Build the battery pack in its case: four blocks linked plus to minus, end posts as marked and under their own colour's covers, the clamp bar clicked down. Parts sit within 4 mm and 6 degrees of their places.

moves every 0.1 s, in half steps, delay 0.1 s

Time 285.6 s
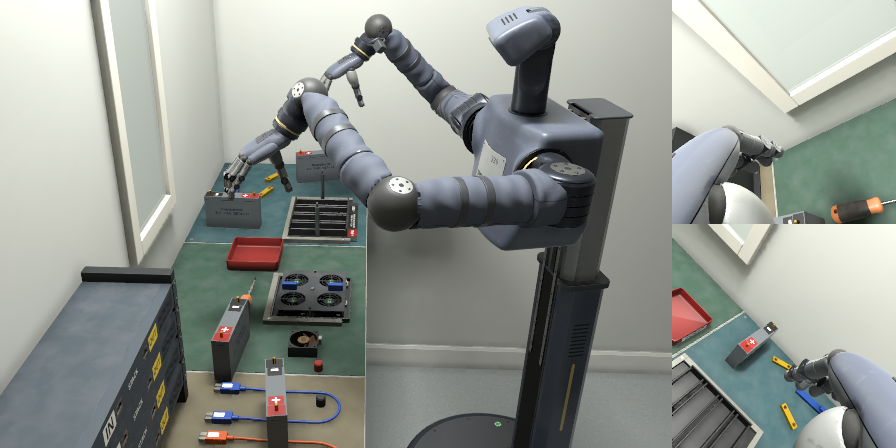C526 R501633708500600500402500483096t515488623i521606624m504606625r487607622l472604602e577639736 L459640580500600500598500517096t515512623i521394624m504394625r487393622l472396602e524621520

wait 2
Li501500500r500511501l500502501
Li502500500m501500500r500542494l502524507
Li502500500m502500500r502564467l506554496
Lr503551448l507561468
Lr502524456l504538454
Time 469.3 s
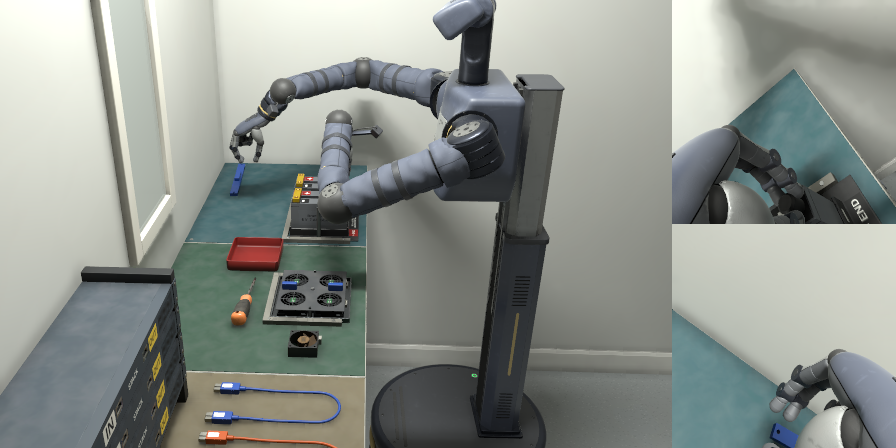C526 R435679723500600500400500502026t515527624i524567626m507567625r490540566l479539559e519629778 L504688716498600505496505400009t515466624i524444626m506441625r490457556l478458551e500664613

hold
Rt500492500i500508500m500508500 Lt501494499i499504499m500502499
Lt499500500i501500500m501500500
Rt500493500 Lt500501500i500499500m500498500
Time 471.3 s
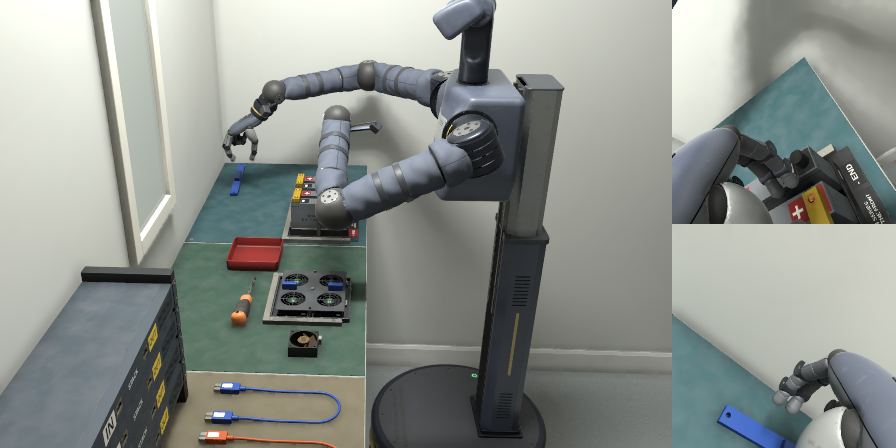C526 R425688752500600500400500500042t515518624i524575626m507575625r490540566l479539559e524633782 L500680695498600504506504400027t515474624i524432625m506433625r490460566l479461560e500662595

R474536584500498502500 L483498406496486498500
R477544574 L483498406496486498500
R480558556500498500500 L481496406496488498500
R488558537 L481496408496488498500
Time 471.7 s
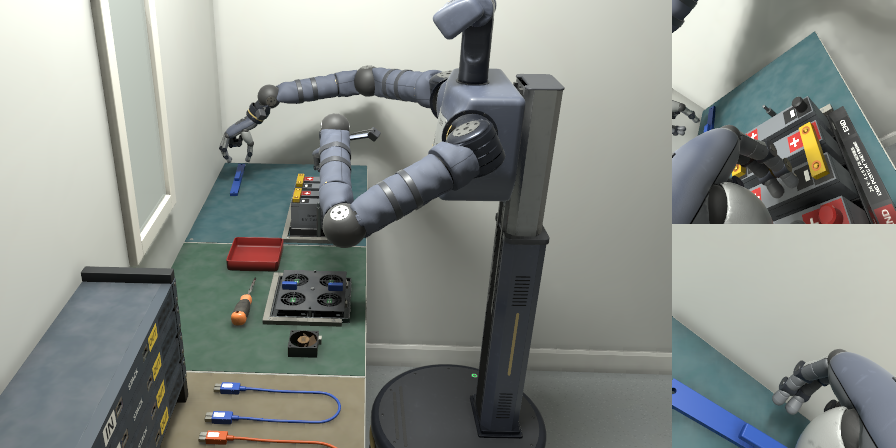C526 R420698768500600499400500498042t515518624i524575626m507575625r490540566l479539559e522638780 L496679674499600502516502401027t515474624i524432625m506433625r490460566l479461560e505661575

R494546518 L482498414498488498500
R499526506 L487498428498490498500
R500510500 L491498449498492500500
L495498471498496500500
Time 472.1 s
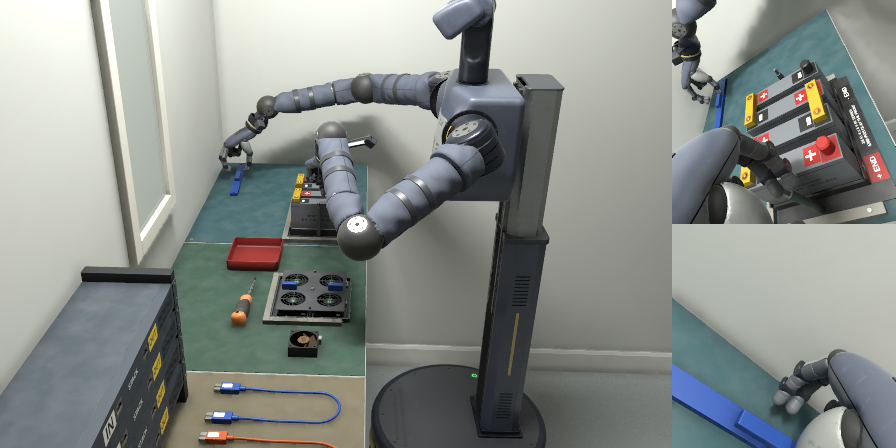C526 R419705770500600499400500498042t515518624i524575626m507575625r490540566l479539559e521642779 L493679658500600501524501403027t515474624i524432625m506433625r490460566l479461560e513659561

hold
L498500500
hold
hold
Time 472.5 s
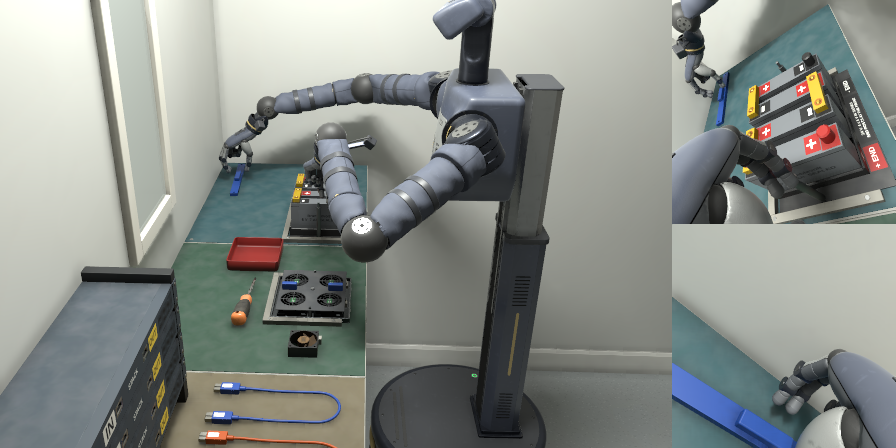C526 R419705770500600499400500498042t515518624i524575626m507575625r490540566l479539559e521642779 L493679657501600501525500403027t515474624i524432625m506433625r490460566l479461560e513659560

R500508498t500506500i500495500m500495500
R500520498502500500500
R500524500i500494500m500495500
R500520500t500504500i500494500m500495500
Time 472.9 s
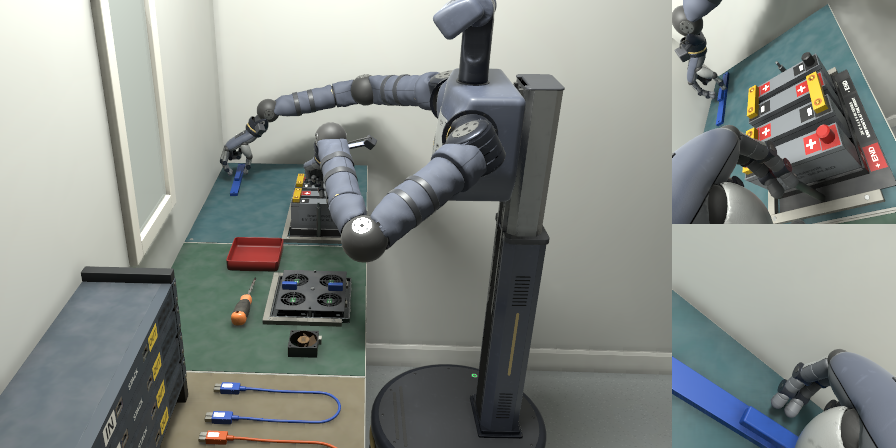C526 R419709770500600500400500498032t515524624i524570626m507571625r490540566l479539559e521643778 L493679657501600500525500403027t515474624i524432625m506433625r490460566l479461560e513659560

R500512500500498500500t500504500i500494500m500495500
Rt500504500i500494500m500495500
Rt500504500i500494500m500495500
Rt500504500i500494500m500495500
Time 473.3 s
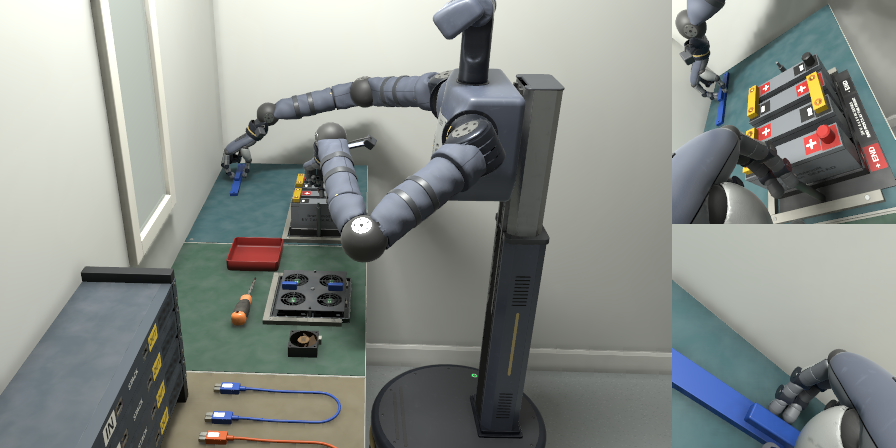C526 R419710770500600500400500497022t515527624i524564626m507565625r490540566l479539559e521644777 L493679657501600500525500403027t515474624i524432625m506433625r490460566l479461560e513659560

Rt500504500i500494500m500495500
Rt500504500i500500499m500494500
Rt500505500m500494500
Rt500501499i500497499m500499499
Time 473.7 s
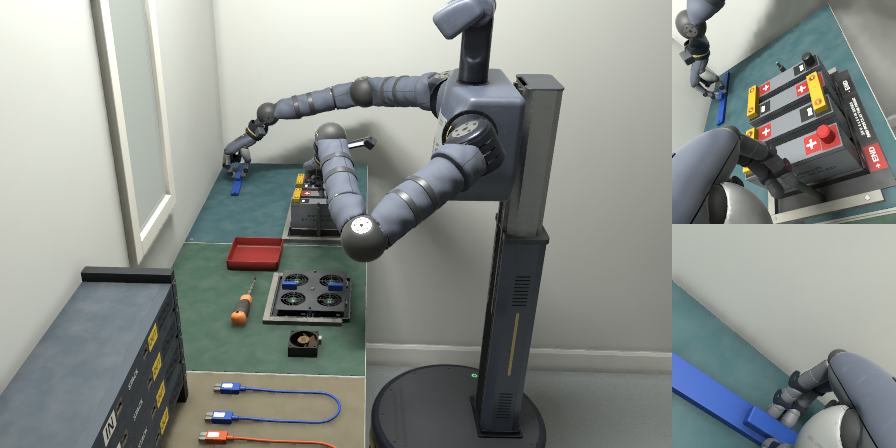C526 R419710770500600500400500497014t515531625i524560625m507560626r490540566l479539559e521644777 L493679657501600501525500403027t515474624i524432625m506433625r490460566l479461560e513659560

Rt501510497i499493499m499496497r500500499l500500499
Rt502519493i498488497m499491495r500500497l500500497
Rt502525491i498487496m499488495l501500497
Ri498488496m499489495r500500497
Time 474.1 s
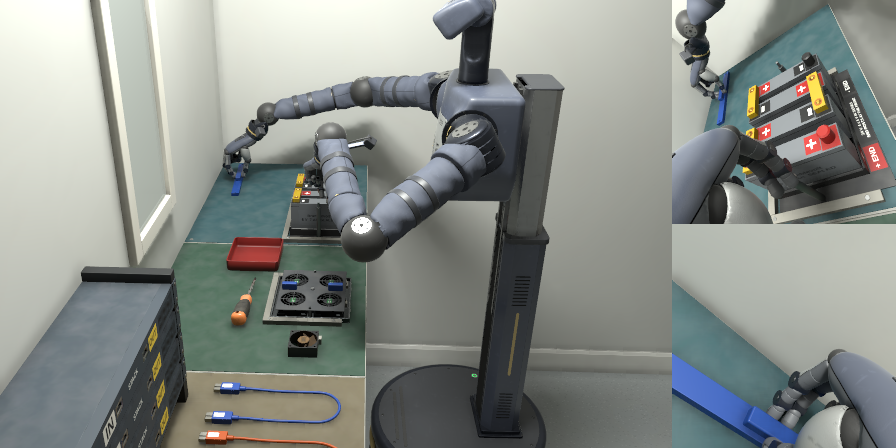C526 R419710770500600500400500497011t515532624i524558625m506558625r490540564l478540557e521644778 L493679657501600501525500403027t515474624i524432625m506433625r490460566l479461560e513659560

R500498500r500500497l501501498 L500500496
R500480500t503524491l500500498 L500500484
R500458500r500500497l500500498e507472511 L499500466
R500430498r500500497l500500498 L500500444
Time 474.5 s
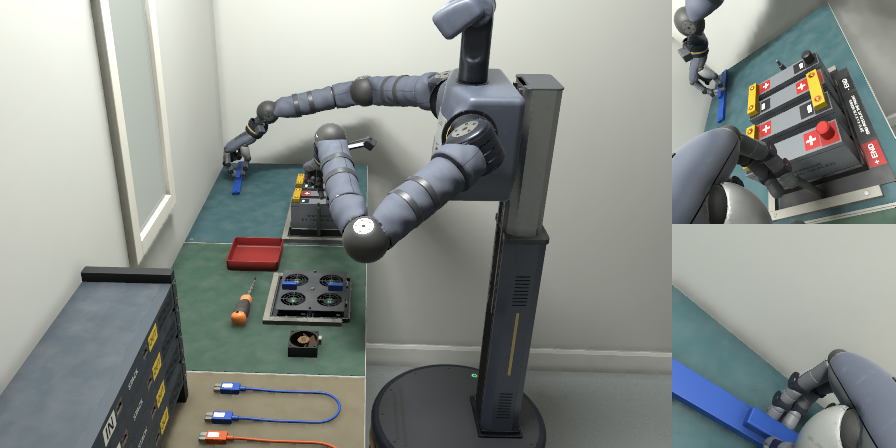C526 R419706770500600500400500497010t515532624i524558626m506558625r490540560l479540554e521642779 L492679653501600501525500403027t515474624i524432625m506433625r490460566l479461560e515659557

R502408496 L501500426
R502398496i497488495r500501498l500501498 L500500420
R503400494 L499500426
R509422475500500500500 L500500444
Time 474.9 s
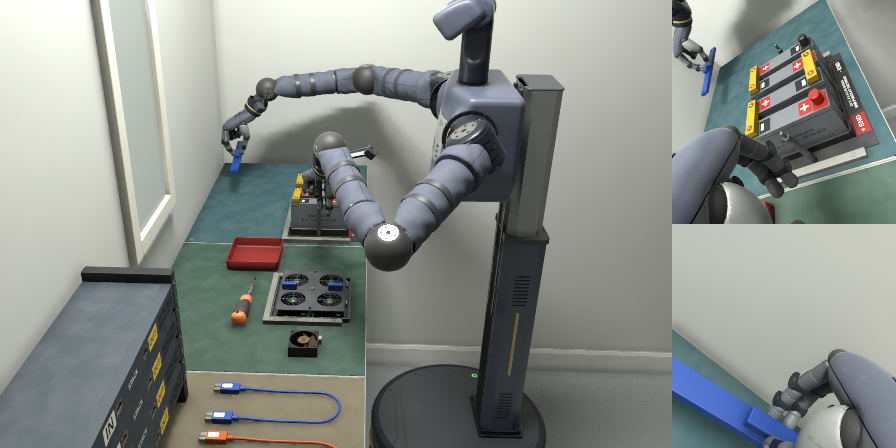C526 R419685769500600500400500497010t515532624i523558626m506558625r491541558l479541552e523633781 L493679637500600501525501403027t515474624i524432625m506433625r490460566l479461560e527655544

R517446451500502502500i498487495r499501499l500501499 L500502464
R525472428e513478511 L498500484
R535492411500502500500
R544500406500502502500r500501499
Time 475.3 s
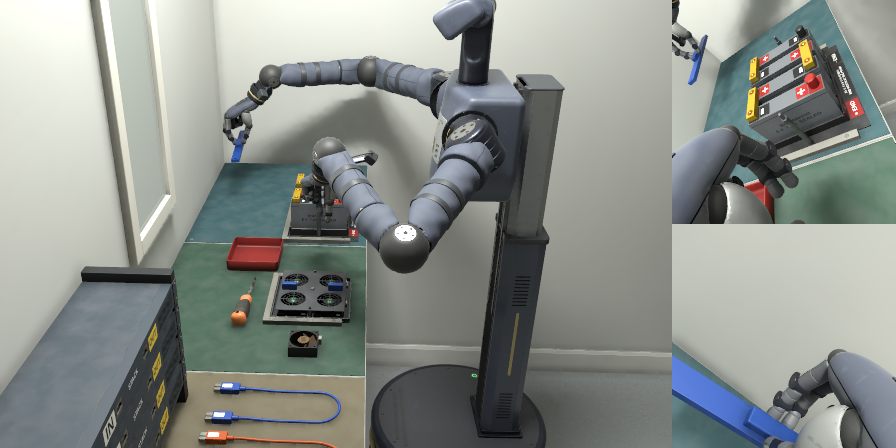C526 R425678755499600501400499499010t515532624i523558625m506558625r490542557l478542551e525629784 L492679632500600501525501403027t515474624i524432625m506433625r490460566l479461560e531654541

R550502406498502502500
R557500411498502500500 L502500500
R565500416500502500500
R570500421500502500500
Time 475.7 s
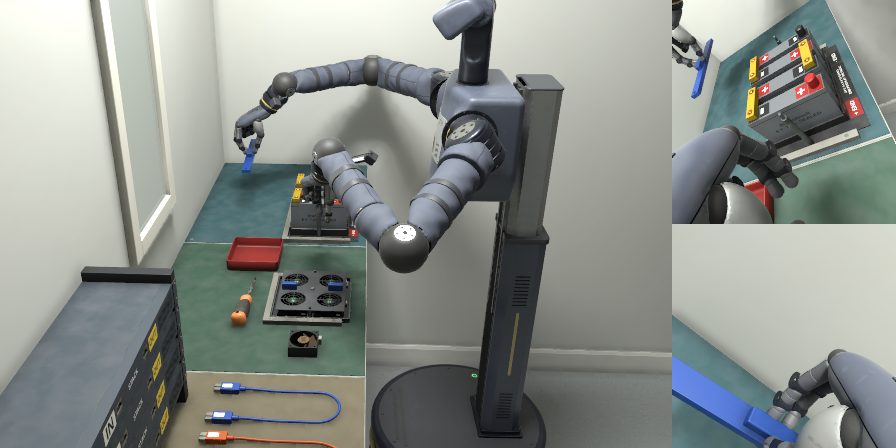C526 R435678737497600500400497500010t515532624i523558625m506558625r490542556l478542551e527629785 L492679632501600501525500403027t515474624i524432625m506433625r490460566l479461560e531654541

R574500425498502500500e506496505
R577500429498502500500e502492502
R581500434500502500500
R585500436
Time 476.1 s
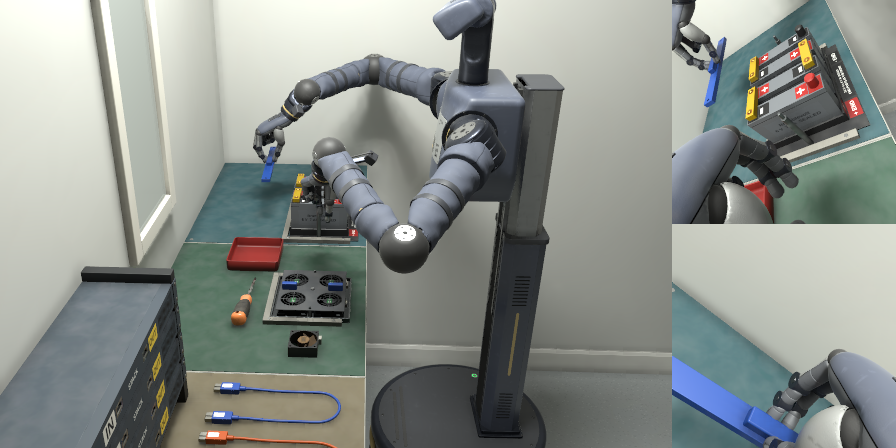C526 R452678721496600500400496502010t515532624i523558625m506558625r490542556l478542551e528629786 L492679632501600500525500403027t515474624i524432625m506433625r490460566l479461560e531654541

R586500440500500500500
R588502442
R588502442500502500500
R584502444e470498477
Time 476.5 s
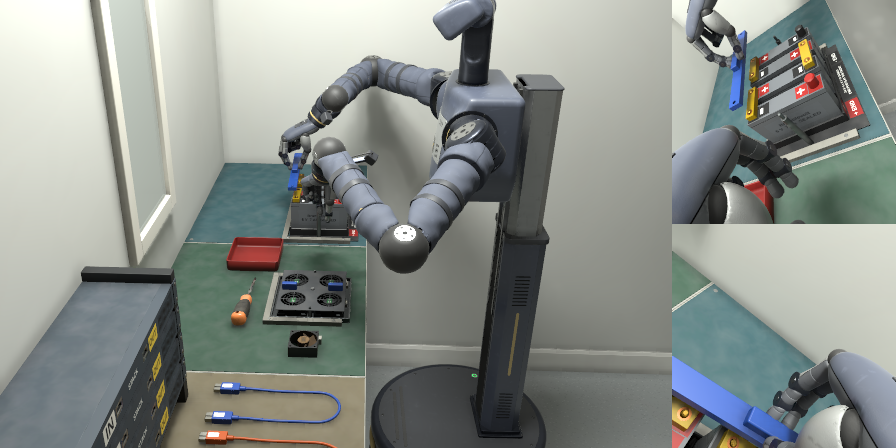C526 R474678706495600500400495503010t515532624i523558625m506558625r490542556l478542551e525630783 L492679632501600500525500403027t515474624i524432625m506433625r490460566l479461560e531654541

R575502449e467494473
R556506461500500500500
R537510476
R517508490
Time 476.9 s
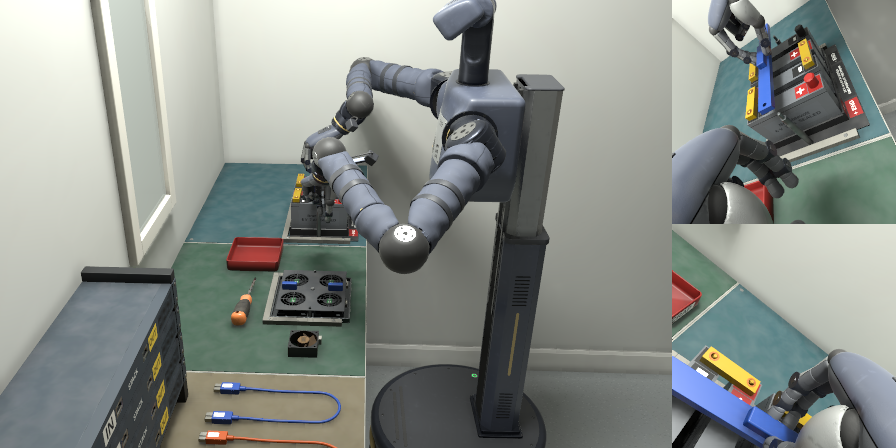C526 R486679698494600500400494503010t515532624i523558625m506558625r490542556l478542551e520630779 L492679632501600501525500403027t515474624i524432625m506433625r490460566l479461560e531654541

hold
L500500500
R500498500
Rt502523491i498486494m500491496r500501499l501498502
hold
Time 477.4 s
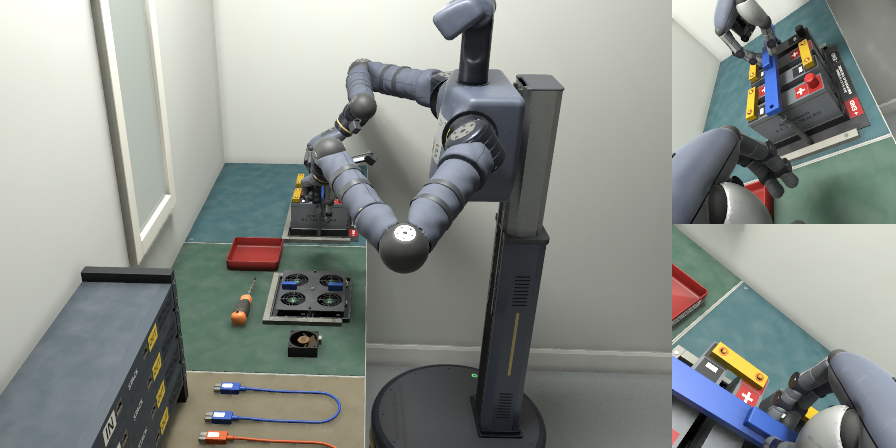C526 R487680697495600500400495503010t515532624i523558625m506558625r490542556l478542551e518630778 L492679632501600501525500403027t515474624i524432625m506433625r490460566l479461560e531654541

hold
Ri497487495l501498502
Rt504523491
hold
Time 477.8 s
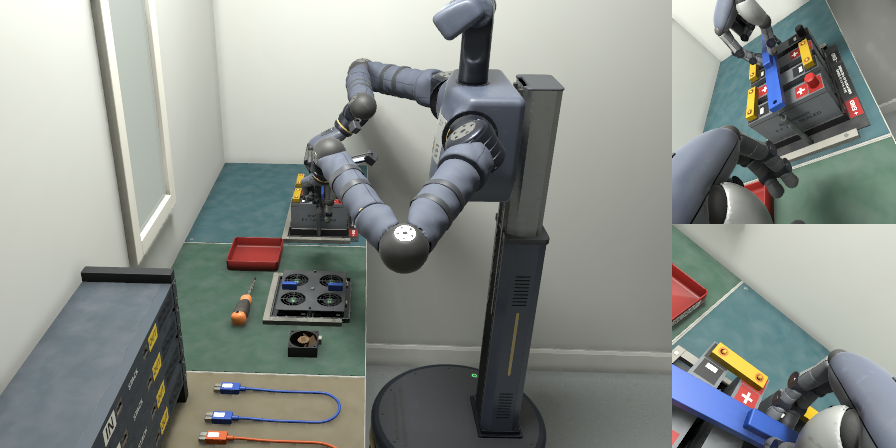C526 R487680697495600500400495503010t514532624i524557625m506558625r490543556l479539553e518630778 L492679632501600501525500403027t515474624i524432625m506433625r490460566l479461560e531654541

hold
hold
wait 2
R502500500500504500500
R502502498500506502500
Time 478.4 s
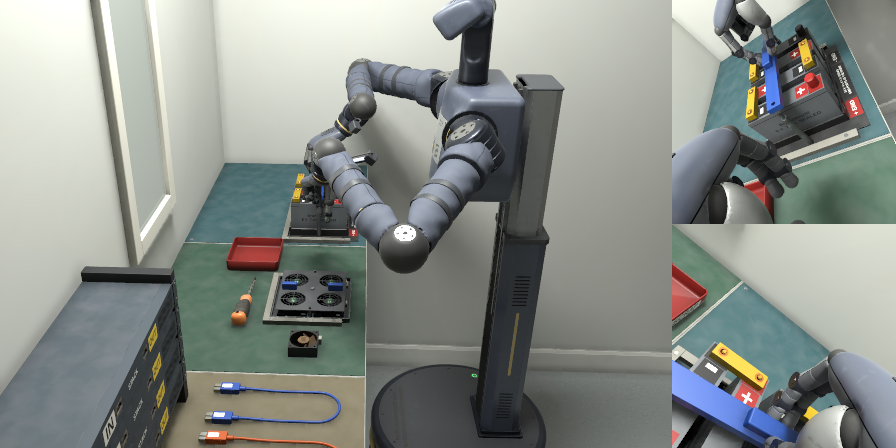C526 R487680697495600500400495503010t514533624i523557625m506558625r490543556l479538554e518630778 L492679632501600501525500403027t515474624i524432625m506433625r490460566l479461560e531654541

R500502498500506502500
R500502498500506502500
R500508500
R502514500
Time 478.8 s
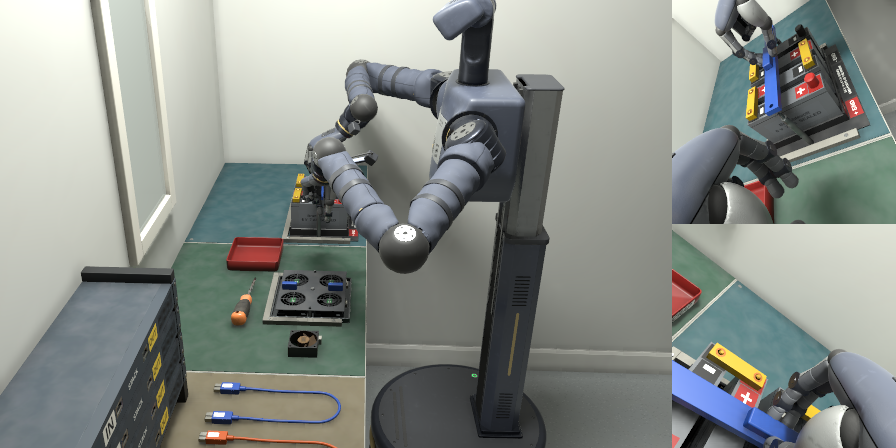C526 R488680697493600500401493508010t514533624i523557625m506558625r490543556l479538554e517631776 L492679632501600501525500403027t515474624i524432625m506433625r490460566l479461560e531654541

R500516500
R500518500
R500518500
R500514500
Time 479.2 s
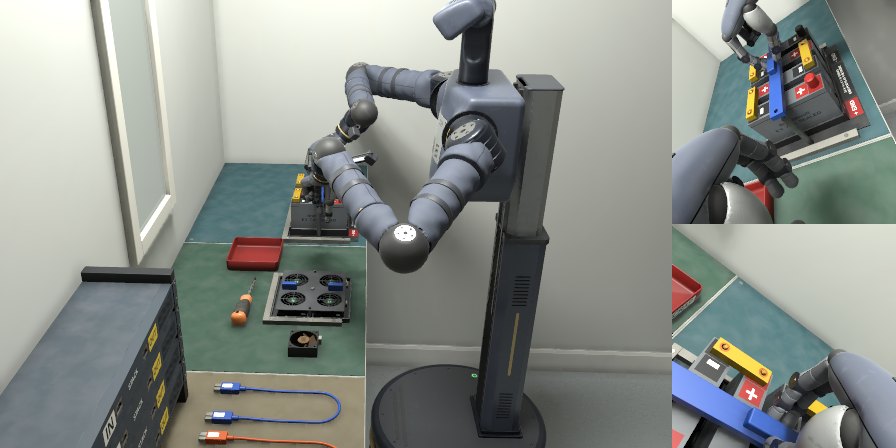C526 R488684697493600500401493508010t514533624i523557625m506558625r490543556l479538554e517634776 L492679632501600501525500403027t515474624i524432625m506433625r490460566l479461560e531654541

R502508500
hold
R500502500
hold
Rt501505499i500498499m500498499r500497510l500501505
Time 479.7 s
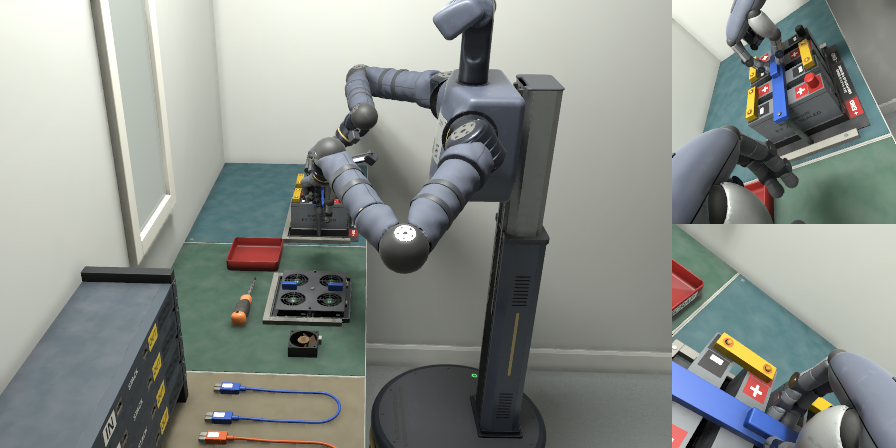C526 R488686697493600500401493508010t514533624i523557625m506558625r490543556l479538554e517635776 L492679632501600501525500403027t515474624i524432625m506433625r490460566l479461560e531654541

R500508500t502513497i499494498m500494498r500497508l500501504
R500512500t503522493i498489496m499490496r500499504l500502500
R502518500t504526490i498488495m499489495r500500497l501500497
R500524500r500500497l501500497
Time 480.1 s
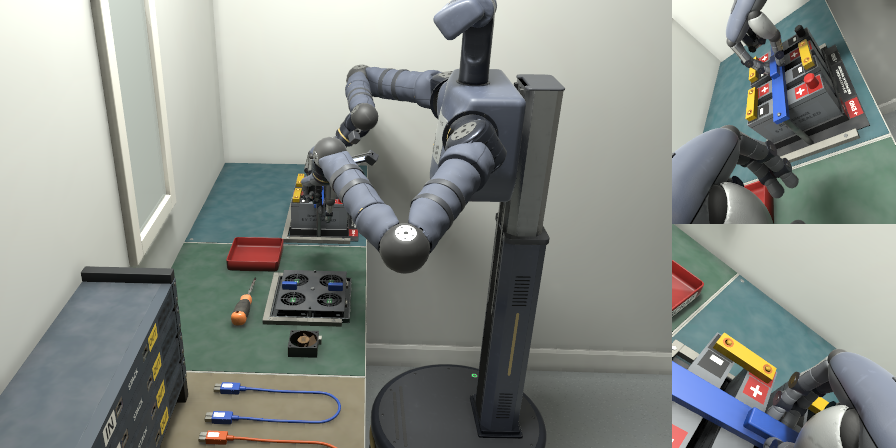C526 R488686697492600500401492508011t514532624i523557625m506559625r490541562l479540557e517635776 L493679632500600501525500403027t515474624i524432625m506433625r490460566l479461560e531654541

R500528502r500500497l500501498
R500532502t504525491r500501497l500500498
hold
Rr500501498l500501498
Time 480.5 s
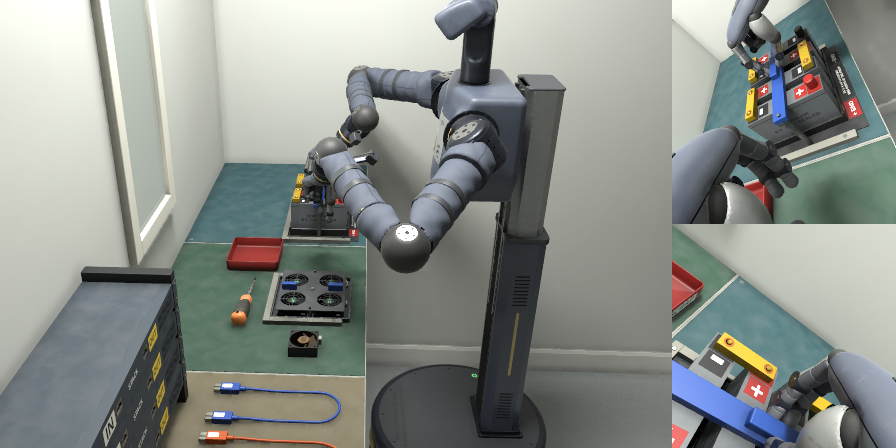C526 R488686697491600500401491508010t514533624i524557625m506559624r490541558l479540553e517636776 L493679632500600501525500403027t515474624i524432625m506433625r490460566l479461560e531654541

R500520500
R500512500
R500502500r499501499l500501499
R502496500e500490502
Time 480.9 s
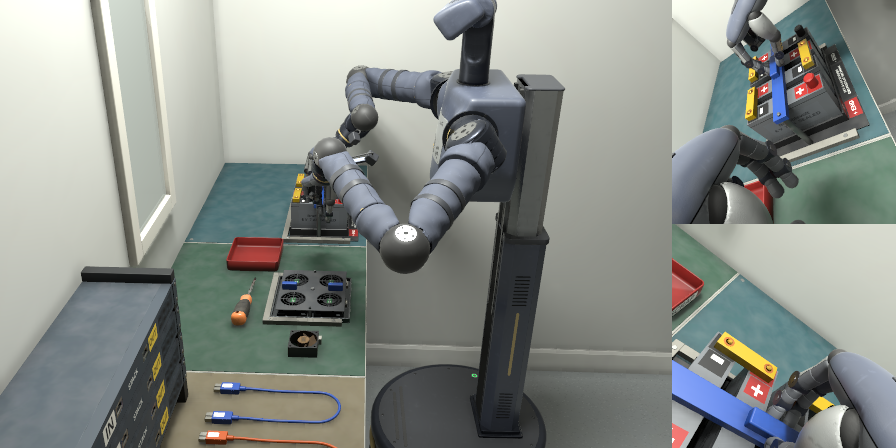C526 R488686697493600500401493508010t514533624i524558625m506559625r490542557l478541552e517636776 L493679632501600500525500403027t515474624i524432625m506433625r490460566l479461560e531654541

R500494500
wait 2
R500496500t502513496i499494498m500494497
Rt499500500i500499500m500499500
Rt500499500i500502500m500501500
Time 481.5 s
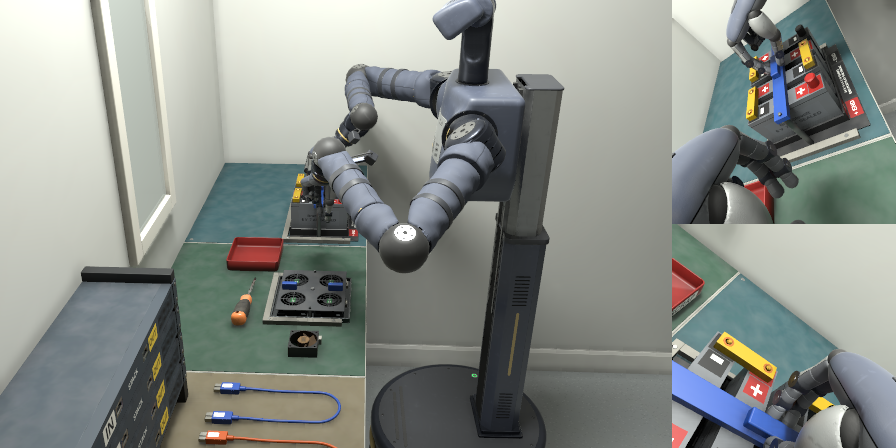C526 R488686697494600500401494508011t514533624i524558625m506559625r490542556l478542551e517634776 L492679632501600501525500403027t515474624i524432625m506433625r490460566l479461560e531654541

Rt500498500i500503500m500503500
Rt500497499i500504499m500504499
Rt501493500i500508500m500508500r500499502l500499501
Rt501487500i500515500m500514500r500499504l500500503
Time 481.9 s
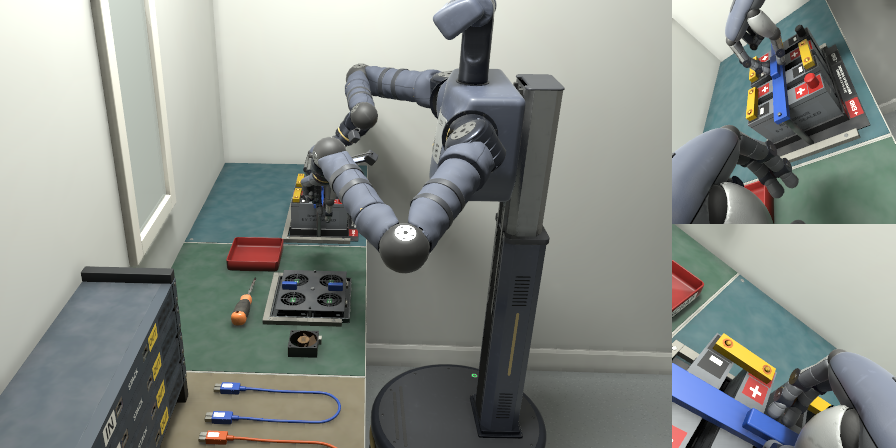C526 R488685697493600500401493508018t514529624i524562625m506563625r490542556l478542551e517634776 L492679632501600501525500403027t515474624i524432625m506433625r490460566l479461560e531654541

Rl500499504
Rr500499507l501497504
Rt500498500r500499505l501498504
Rm500501500r500499505l501499504
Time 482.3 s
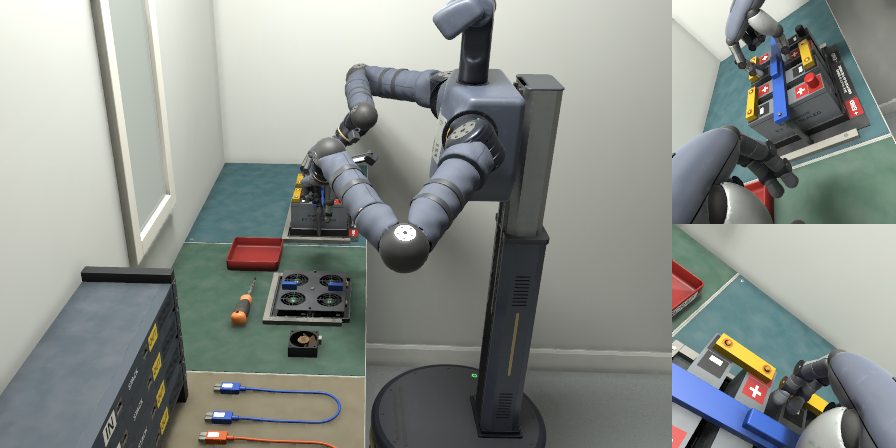C526 R488685697493600500401493508043t515517624i524576625m506576625r490540563l478539556e517634776 L492679632501600501525500403027t515474624i524432625m506433625r490460566l479461560e531654541

Rr500500502
R500492500
R496474502
R479462506
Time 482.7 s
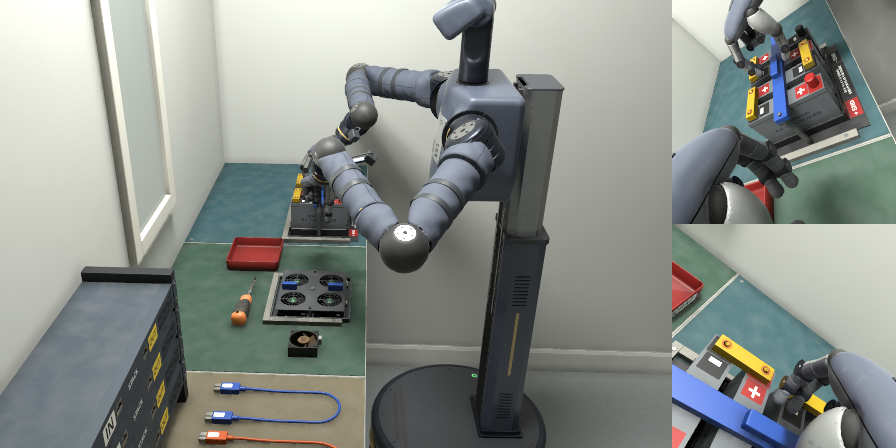C526 R487684697493600500401493508044t515517624i524576625m506576625r490540566l479539559e517634776 L492679632501600501525500403027t515474624i524432625m506433625r490460566l479461560e531654541

R457460512
R436460520
R421460524e509476511
R415458526e507474507
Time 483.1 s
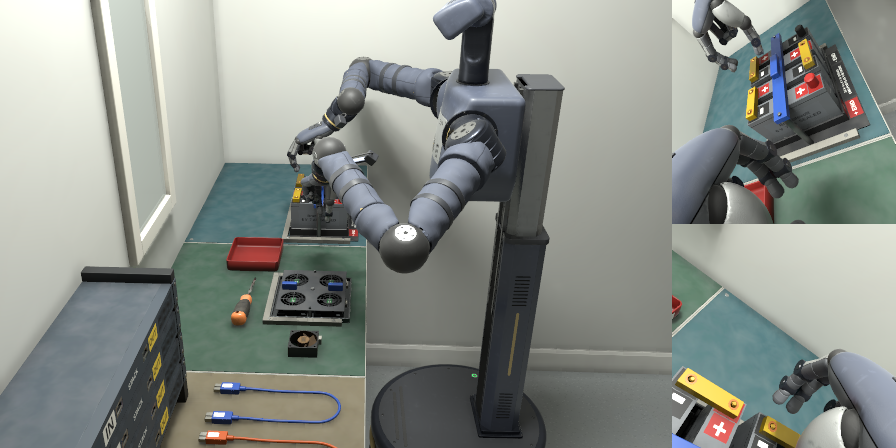C526 R474674701494600500401494508044t515517624i524576625m506576625r490540566l479539559e519628778 L492679632501600501525500403027t515474624i524432625m506433625r490460566l479461560e531653541

R415456524e502478502
R415458524e496482496
R415458524 Le500492498
R417458524
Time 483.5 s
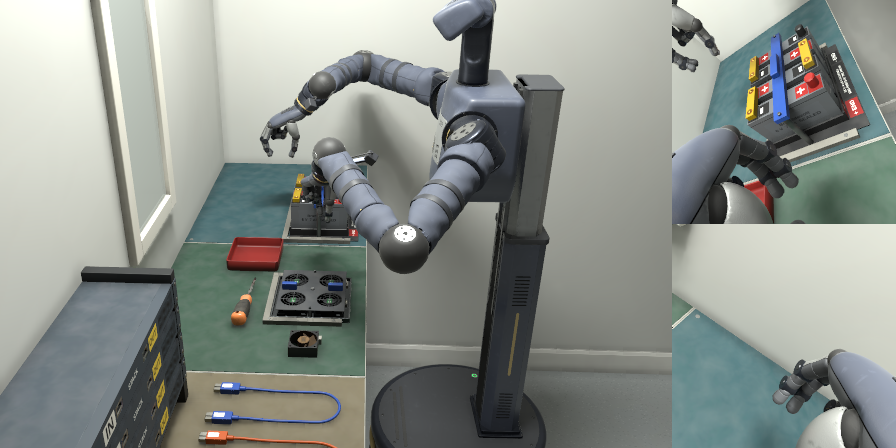C526 R455665706494600500401494508044t515517624i524576625m506576625r490540566l479539559e518623777 L492679632501600501525500403027t515474624i524432625m506433625r490460566l479461560e531653540

R423460523
R438468518
R454478514
R473488507
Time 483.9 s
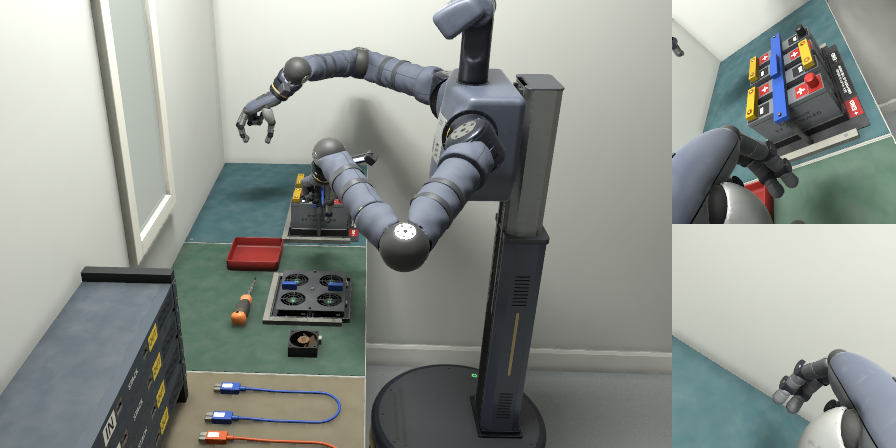C526 R441658710494600500401494508044t515517624i524576625m506576625r490540566l479539559e515621774 L492679632501600500525500403027t515474624i524432625m506433625r490460566l479461560e531653540

hold
R500498502
hold
hold
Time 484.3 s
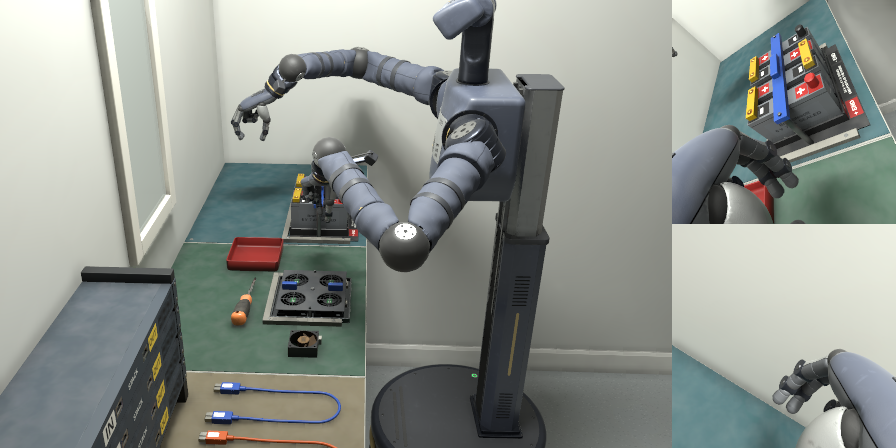C526 R440657711494600500401494508044t515517624i524576625m506576625r490540566l479539559e515621774 L492679632501600501525500403027t515474624i524432625m506433625r490460566l479461560e531653540

hold
hold
hold
hold
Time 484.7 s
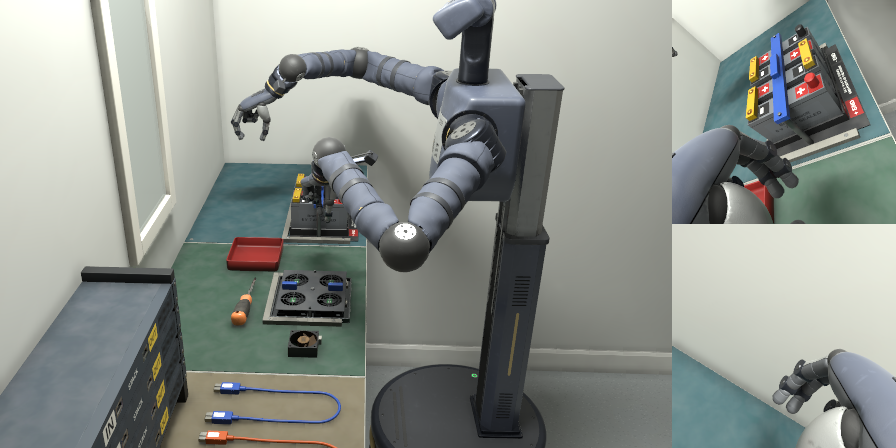C526 R440657711493600500401493508044t515517624i524576625m506576625r490540566l479539559e515621774 L492679632501600501525500403027t515474624i524432625m506433625r490460566l479461560e531653540

hold
hold
hold
hold
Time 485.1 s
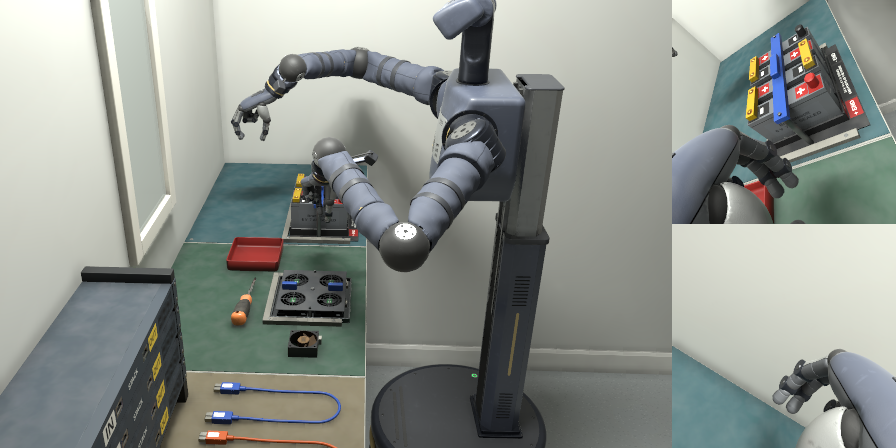C526 R440657711493600500401493508044t515517624i524576625m506576625r490540566l479539559e515621774 L492679632501600501525500403027t515474624i524432625m506433625r490460566l479461560e531653540

done
